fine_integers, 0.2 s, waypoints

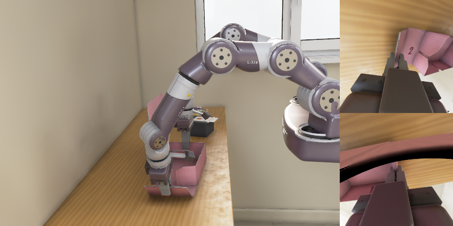R 520 -102 67, 1 0 -100, 4 -100 0, 9. L 500 245 52, 2 -40 -92, 4 -91 40, 14. Base. Camera 186 1190 554, 28 -93 -25, -96 -28 -6
52005,-10157,6729,31400,687,183,864,50043,24537,5178,27258,635,131,1369,0,0,0

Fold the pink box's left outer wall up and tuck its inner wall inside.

52035,-10073,6713,31421,683,148,28,50123,23748,5851,26596,601,128,0,1,-1,-1
